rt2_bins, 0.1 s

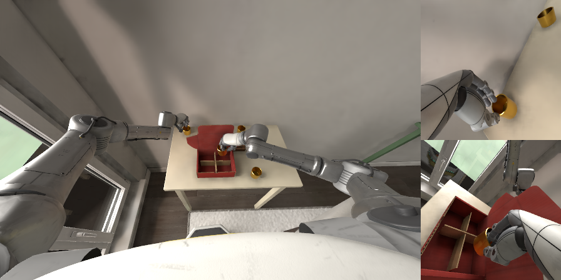R 552 -143 142, 19 -1 -98, 40 91 7, 0, tips 17 43 134, 26 59 135, 7 58 135, -11 47 60. L 791 108 93, 18 8 -98, -81 57 -10, 21, tips 15 -32 134, 25 -70 135, 7 -70 135, -11 -43 71. Base. Head -6 53. Camera 130 -8 799, 60 -6 -80, -10 -99 0

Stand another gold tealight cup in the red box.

0 128 128 123 128 128 128 255 128 127 128 128 128 128 128 128 128 128 128 128 128 128 124 128 128 128 202 128 128 128 128 128 128 128 128 128 128 128 128 128 128 128 128 128
